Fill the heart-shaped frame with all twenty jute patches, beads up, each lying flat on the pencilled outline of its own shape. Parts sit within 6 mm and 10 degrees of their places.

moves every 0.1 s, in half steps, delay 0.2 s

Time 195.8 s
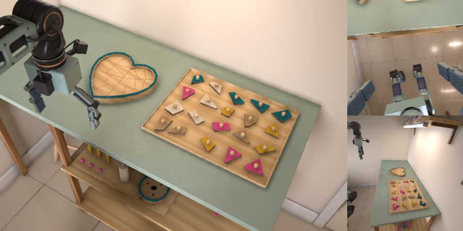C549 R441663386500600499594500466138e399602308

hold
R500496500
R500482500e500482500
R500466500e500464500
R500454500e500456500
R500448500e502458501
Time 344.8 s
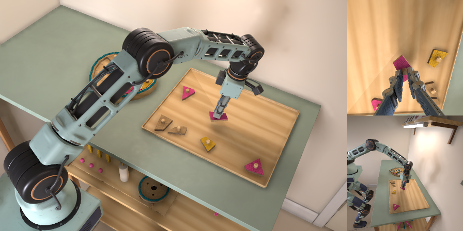C549 R545722449482598504474499403013e490623400

R399490572499522502500
R393496576500522503500
R393500576502524501500
R395500575500524500500
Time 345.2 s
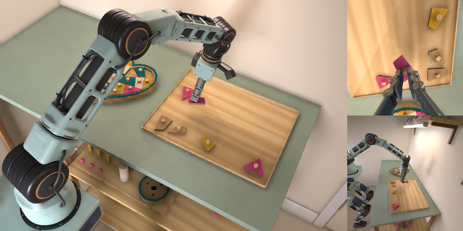C549 R525717464483598506460498408013e478613404

R395500575500522500500
R396500576502522501500
R396500576502524501500
R393500576500524503500
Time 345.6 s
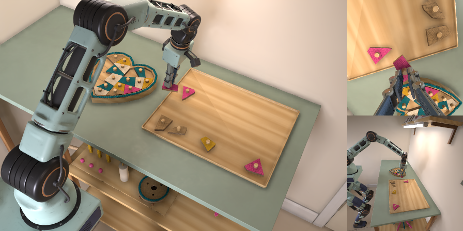C549 R502718480485599508444499417013e465610410

R393500576500522500500
R396498576500522500500
R395498575500524500500
R393500576502524501500
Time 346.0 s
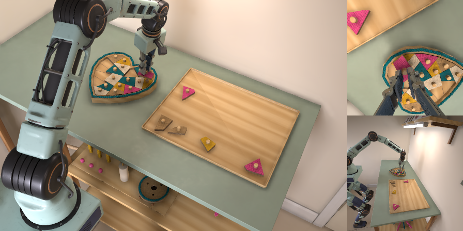C549 R478718497487599511431498428013e452611417

R395500577502522501500
R401500572502522501500
R411504562502520501500
R427508551502516501500
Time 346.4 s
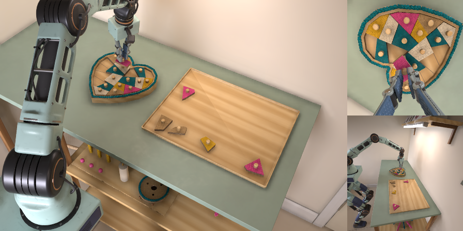C549 R455717513489599512419498441013e440616424

R450516538500512500500
R470522525
R485522511502502501500
R496516502
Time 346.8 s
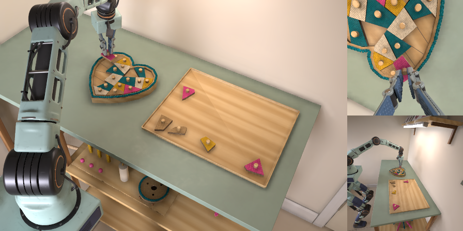C549 R442720523490599513413498451013e432625430

R500508500
hold
hold
hold
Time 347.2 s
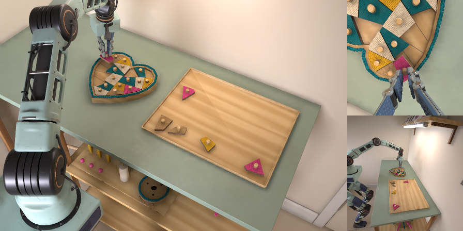C549 R440723524490598514413498451013e431627431

R500504500500500497500
R500510500
R498516499
R501518498501502498500
R500518500
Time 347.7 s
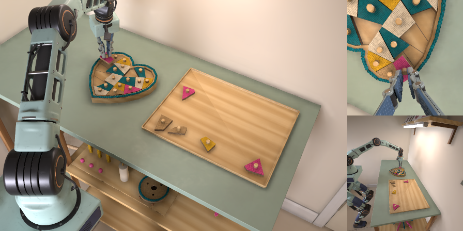C549 R440724524491599514413499451013e430627431

R500516500
R500516500
R500514500
R500512500
